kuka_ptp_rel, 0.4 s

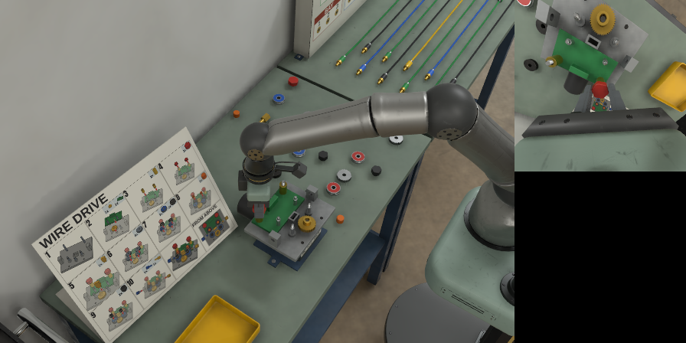R joints -54 36 -25 84 16 63 172, 505 348 146, 0 0 -100, -55 83 0, 30. Torso joints 482. Base. Camera 43 991 1249, 37 -51 -78, -82 -58 -1

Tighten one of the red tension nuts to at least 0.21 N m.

PTP_REL {A1 0.01, A2 0.08, A3 -0.01, A4 -0.08, A5 0.02, A6 0.05, A7 0.07}
GRIP(45.1)
